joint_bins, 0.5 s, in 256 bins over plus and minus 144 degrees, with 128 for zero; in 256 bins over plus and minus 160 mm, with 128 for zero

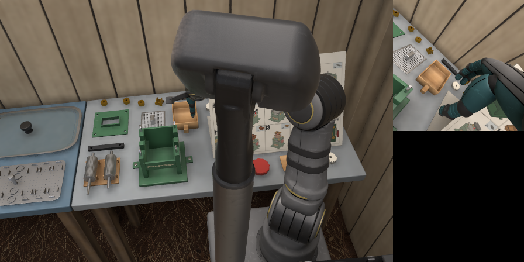R joints 31 16 69 113 -59 38 73, 472 206 179, 4 5 -100, 100 2 4, 54, tips 13 6 105, 18 73 105, 3 73 105. Torso joints 531. Base. Camera -322 201 956, 66 0 -75, -6 -100 -5

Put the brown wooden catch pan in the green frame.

113 145 114 121 107 128 142 172 128 128 128 128 128 128 128 128 128 129 128 128 128
